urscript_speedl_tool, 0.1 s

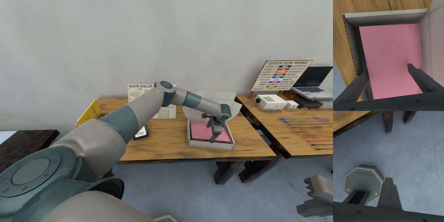R 450 490 67, 0 100 0, 85 0 -53, 0. L 306 640 505, 2 98 22, 12 -22 97, 109. Base. Head 33 40. Camera 707, 0 65 76, 100 0 0

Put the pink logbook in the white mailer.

speedl(in_tool([0.003, -0.002, 0.001, 0.00, 0.00, 0.00]), a=5) # right
rq_move(255) # right
speedl(in_tool([-0.001, 0.002, 0.015, 0.19, 0.02, 0.01]), a=5) # left
rq_move(12) # left
set_base([0.000, 0.000, 0.00])
set_head([0.00, 0.00])
